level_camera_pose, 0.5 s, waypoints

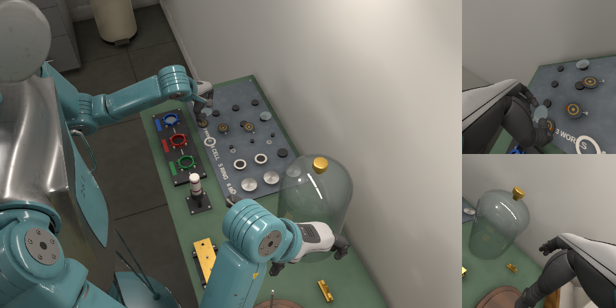R 106 737 355, 0 100 0, 94 0 33, 96, tips 15 -12 123, 21 106 124, 4 106 125. L -104 917 900, 7 100 -4, -30 -2 -95, 16, tips 17 -25 106, 17 -68 108, 6 -44 65. Base. Camera 955, -3 77 63, 100 4 0
R526684339500600500594500533096t500500500i500500500m500500500 L474729475507600496470498405016t500500500i500500500m500500500 B500500500

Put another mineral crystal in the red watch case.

L457729458518596479426499433001t500497499i501503498
